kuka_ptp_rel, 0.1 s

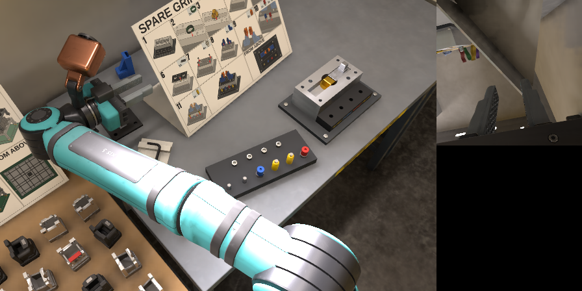R joints -3 31 72 -80 103 106, 907 -177 160, -21 -97 -12, 98 -21 0, 30. Camera 428 200 823, 32 -44 -84, -81 -59 0

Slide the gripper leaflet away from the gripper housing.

PTP_REL {A1 0.06, A2 0.04, A3 0.06, A4 -0.09, A5 0.15, A6 -2.02}
